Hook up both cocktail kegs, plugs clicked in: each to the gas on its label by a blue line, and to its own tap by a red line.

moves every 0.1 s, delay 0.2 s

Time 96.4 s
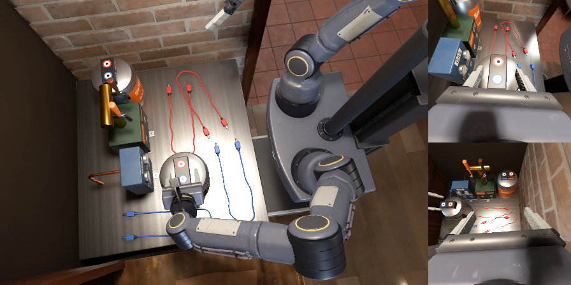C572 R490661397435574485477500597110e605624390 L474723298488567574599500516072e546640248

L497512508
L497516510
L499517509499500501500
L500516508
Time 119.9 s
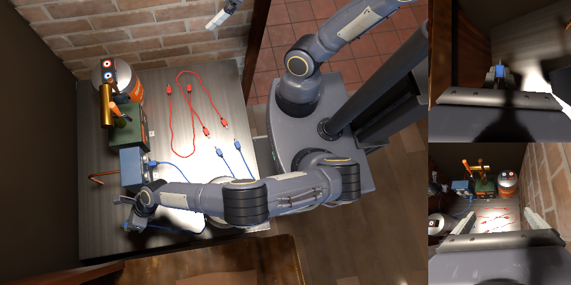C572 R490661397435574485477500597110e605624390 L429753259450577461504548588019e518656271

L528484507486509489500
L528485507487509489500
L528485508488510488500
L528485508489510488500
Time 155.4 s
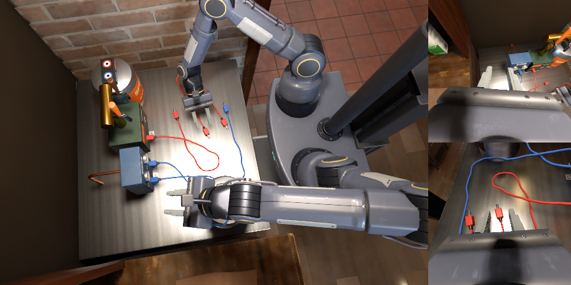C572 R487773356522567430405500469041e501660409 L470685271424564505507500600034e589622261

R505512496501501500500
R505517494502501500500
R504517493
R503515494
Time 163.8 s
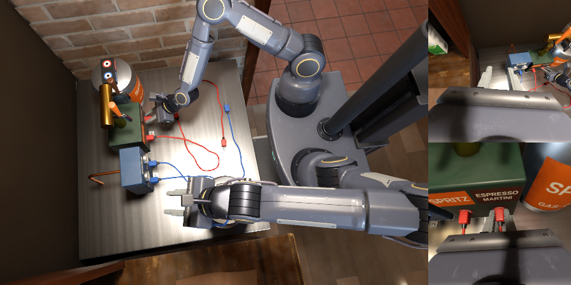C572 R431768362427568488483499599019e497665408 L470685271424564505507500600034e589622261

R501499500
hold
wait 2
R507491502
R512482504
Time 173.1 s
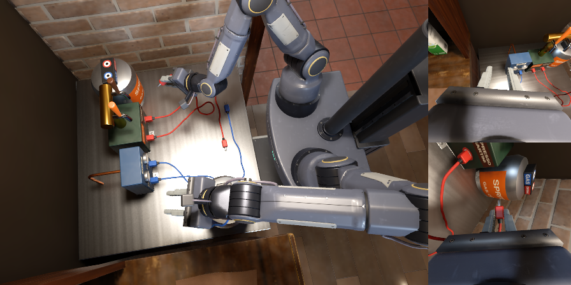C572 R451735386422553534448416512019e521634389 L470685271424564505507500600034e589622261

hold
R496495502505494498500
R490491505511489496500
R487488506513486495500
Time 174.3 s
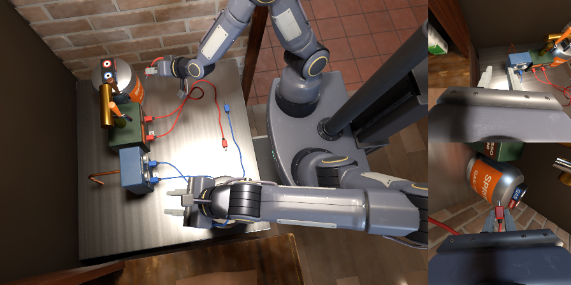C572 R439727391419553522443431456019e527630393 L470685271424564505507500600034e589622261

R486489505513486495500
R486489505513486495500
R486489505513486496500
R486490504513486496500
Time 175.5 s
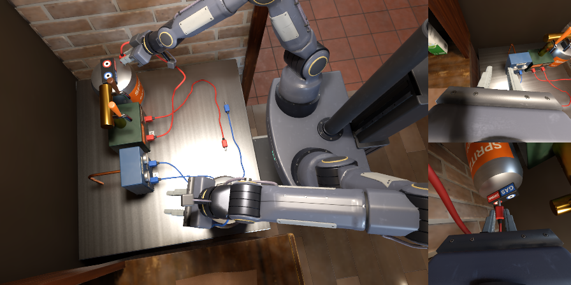C572 R419715396421561503482482403019e527630393 L470685271424564505507500600034e589622261

R472491505510486498500
R471499504507491499500
R474507502503495500500
R485514499501498500500
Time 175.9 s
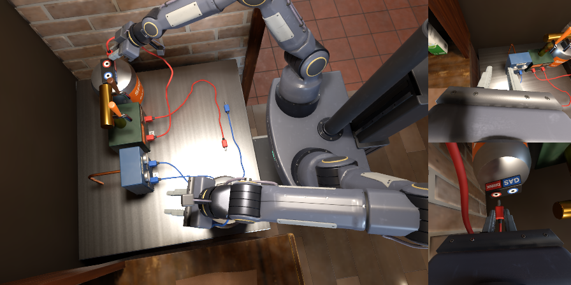C572 R408712398423564498502498400019e522633395 L470685271423564505507500600034e589622261

R494516500
R500510500
hold
hold
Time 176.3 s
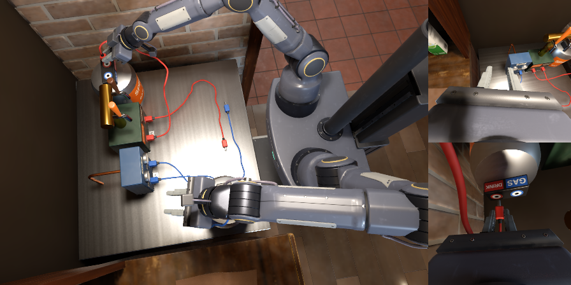C572 R402718398423564497504500400019e515639396 L470685271424564505507500600034e589622261

hold
R501499500
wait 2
R497501503501500500500
R494503505
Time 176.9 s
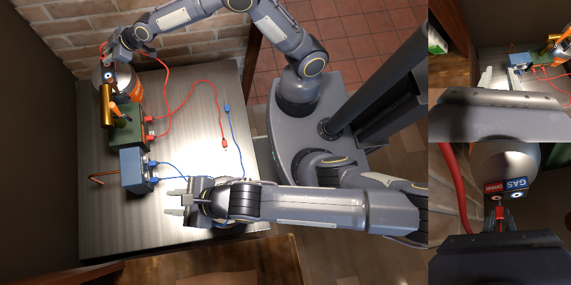C572 R402718398423564497504500400019e515640397 L470685271424564505507500600034e589622261

R496503504501500499500
hold
hold
hold
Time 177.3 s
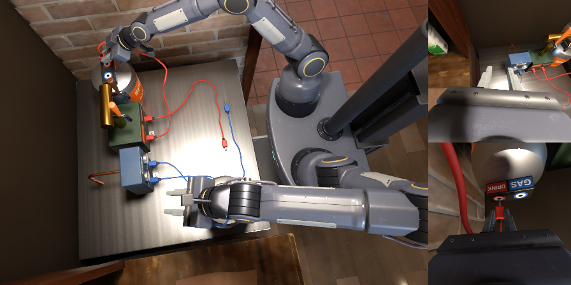C572 R400719399424565498504501400019e513641396 L470685271424564505507500600034e589622261

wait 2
R500500500
R500502500
R501505500
R502507500
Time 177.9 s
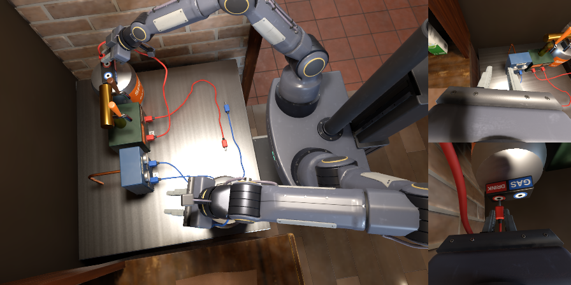C572 R400719399424565498504501400019e513641396 L470685271424564505507500600034e589622261

R501505500
hold
R501505500500500499500
hold
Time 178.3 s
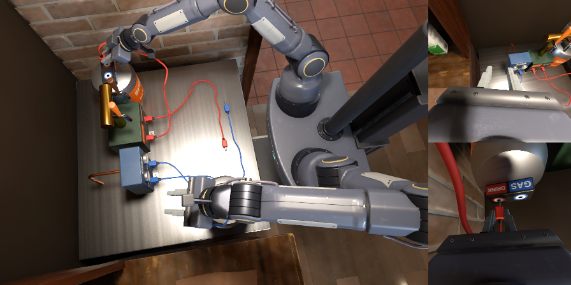C572 R400720399423564498504502400019e512642397 L470685271423564505507500600034e589622261

hold
R501501500
R501498500
R502497500
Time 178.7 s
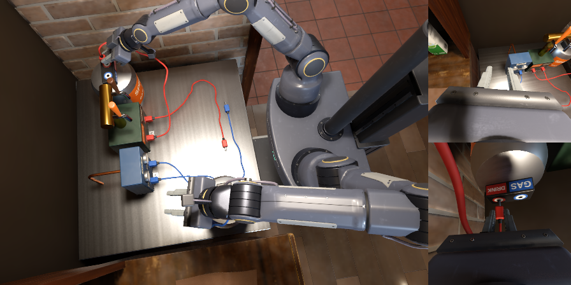C572 R400720399423563498504502400019e512642397 L470685271424564505507500600034e589622261

R503498500
R503502500
R502505500
R501505500
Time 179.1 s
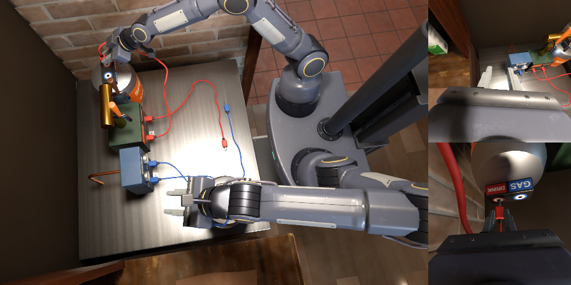C572 R401720399424564498504501400019e513641396 L470685271424564505507500600034e589622261

hold
hold
R501505500
R501509500
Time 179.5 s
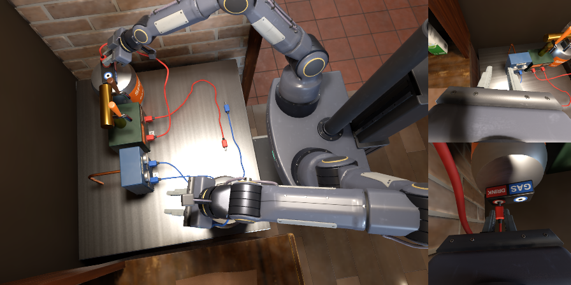C572 R401722399423564498504502400019e512642397 L470685271424564505507500600034e589622261

R501512500
R501511500
R501511500
hold
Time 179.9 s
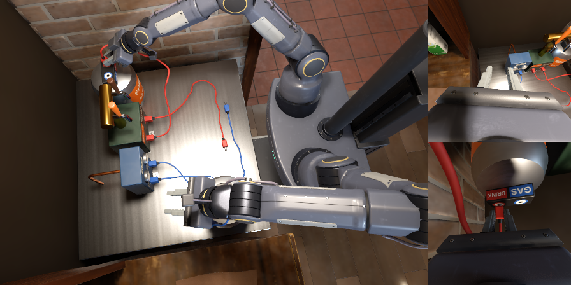C572 R401723399423563498504502400019e512643398 L470685271423564505507500600034e589622261

hold
hold
R501503500
R501500500
R501499500
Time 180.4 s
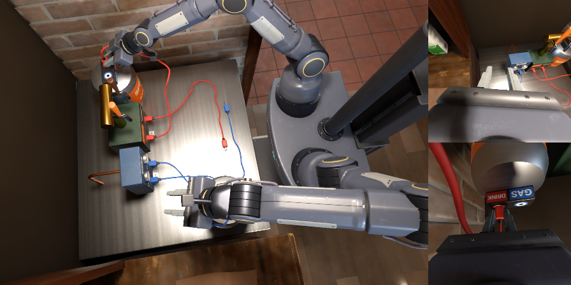C572 R401724399423563498504502400019e511643398 L470685271424564505507500600034e589622261

R501498500
hold
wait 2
R501499500500500500515
R501499501500500501500
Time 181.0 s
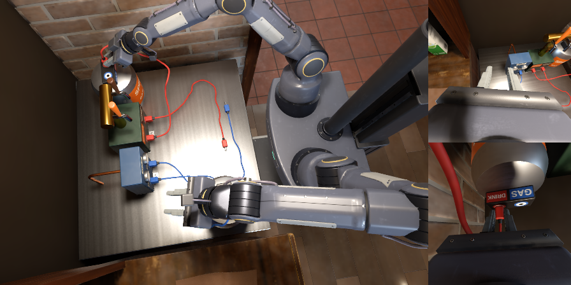C572 R401724399424565498504501400019e511643398 L470685271424564505507500600034e589622261

hold
R501500501
hold
hold
hold
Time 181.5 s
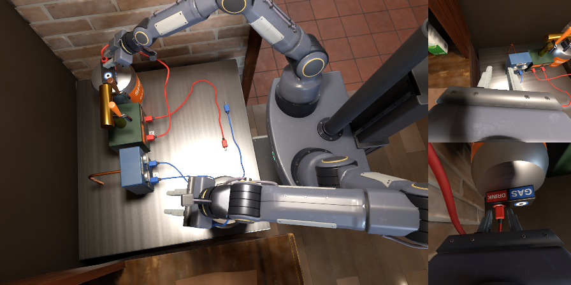C572 R401724399423564498504501400034e511643398 L470685271424564505507500600034e589622261

hold
R510492500
R519485500
R530478496503500499500
R538479491507500496506
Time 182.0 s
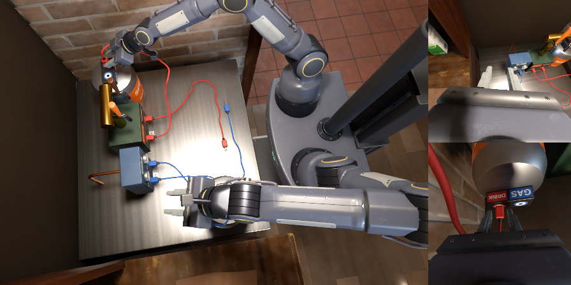C572 R404722399423564498504502400034e515640398 L470685271424564505507500600034e589622261

R537485484511499493500
R532492481515499490500
R528496479517498488500e516500430
R526498480516498488500
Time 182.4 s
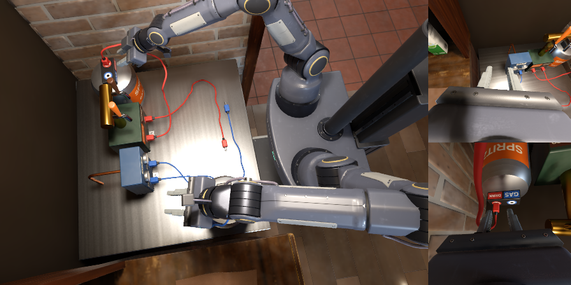C572 R417716395428569505506513401034e523632388 L470685271424564505507500600034e589622261

R526499481516498487500
R525500483515497487500
R525501482514496487500
R526502483514496486500
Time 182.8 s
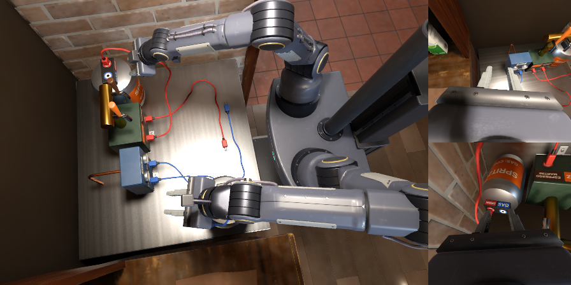C572 R428715387440578520513534407040e530633363 L470685271424564505507500600034e589622261

R526503483514495486500
R526504484513494486500
R527506484512493485500
R527506485511493485500
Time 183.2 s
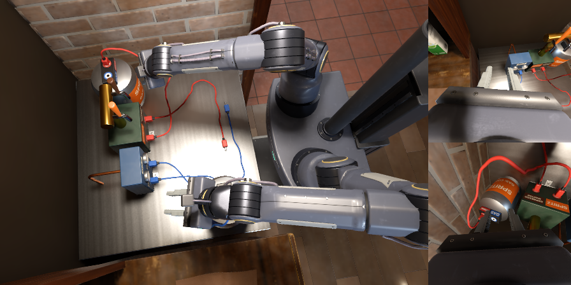C572 R440717379456583534529549418040e537637348 L470685271424564505507500600034e589622261

R528506486511493485500
R529507486511492485500
R528509486510491486500
R529510488509491486500e509507487
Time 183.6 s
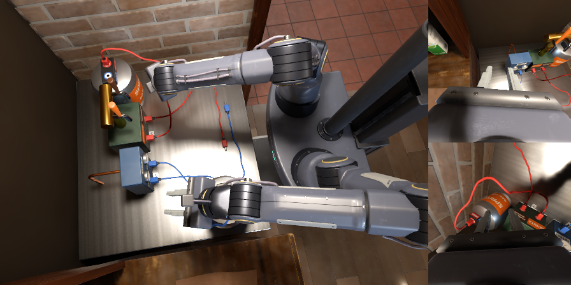C572 R450719373468585543546553429040e540639344 L470685271424564505507500600034e589622261

R530511489509491485500
R530511489509490485500
R530513491509490486500
R532515492509489486500
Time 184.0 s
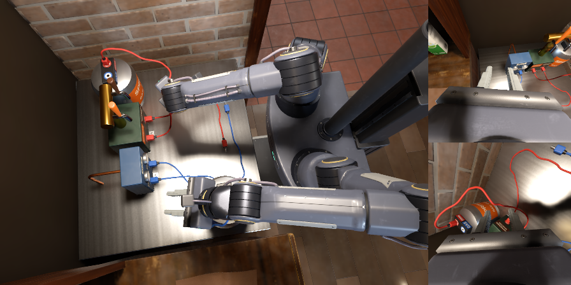C572 R462723368480584551566550444040e544641338 L470685271424564505507500600034e589623261

R532516493508489487500
R533517494508488486500
R532519496507488487500
R533521498507487487500
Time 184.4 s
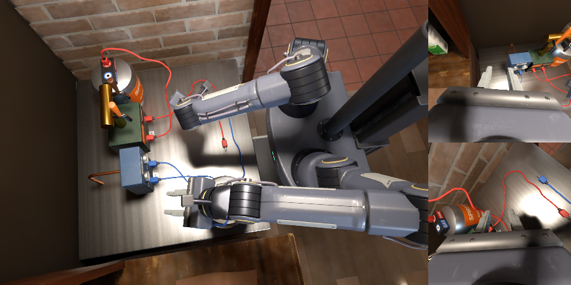C572 R475730364487580559583541462040e549642335 L470685271424564505507500600034e589623261

R533523500507487488500e512507488
R533525502507486488500
R533527504507486488500
R531529507507486488500
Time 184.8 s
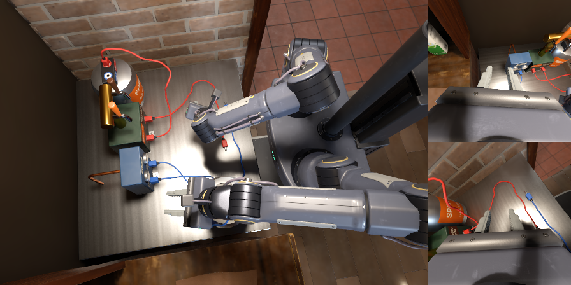C572 R488739363489575565595528483040e553644331 L470685271424564505507500600034e589622261

R530531510507486489500
R529533512506486489500
R527536515506487490500
R524537517505489492500e501527481
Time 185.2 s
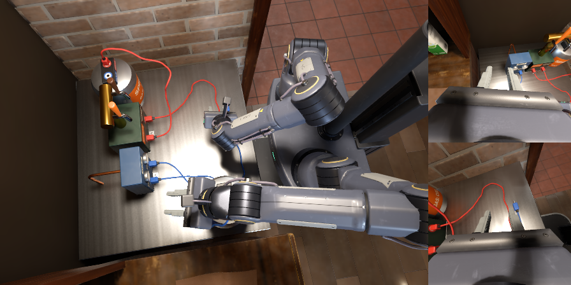C572 R501752366487570571599512506040e557649326 L470685271424564505507500600034e589622261

R519533517502493495500e499526484
R514527515500497497500e496522488
R510522514e494519491
R506517511e494516493
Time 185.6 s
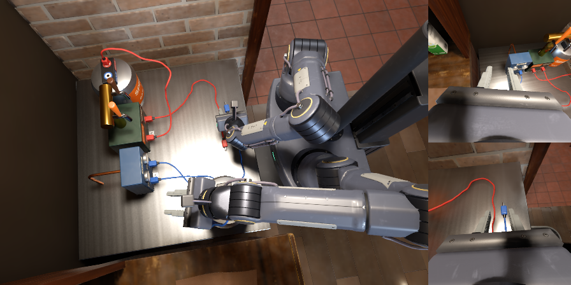C572 R510767373484567573598501520040e557659318 L470685271424564505507500600034e589622261

R504510507e496509497
hold
hold
hold
